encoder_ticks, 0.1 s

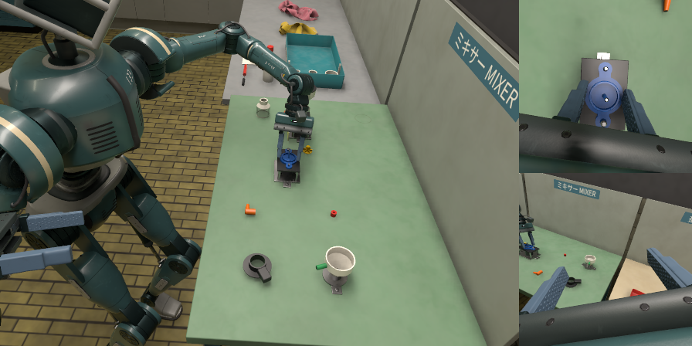R joints 1 36 67 138 -70 85 -36, 305 -334 357, 79 61 -7, 58 -70 42, 110. L joints 81 72 -90 100 -74 69 -58, 447 316 73, 6 -40 -92, -99 -16 0, 48. Torso joints 386. Base. Camera 648 -553 775, -24 71 -66, 93 36 5
2064,2462,2808,3623,1248,3012,1641,110,2970,2872,1028,3185,1206,2833,1389,48,386,0,0,2048

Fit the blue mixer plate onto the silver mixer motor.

2064,2462,2809,3623,1248,3013,1641,110,2983,2877,1038,3188,1211,2854,1396,48,386,0,0,2048
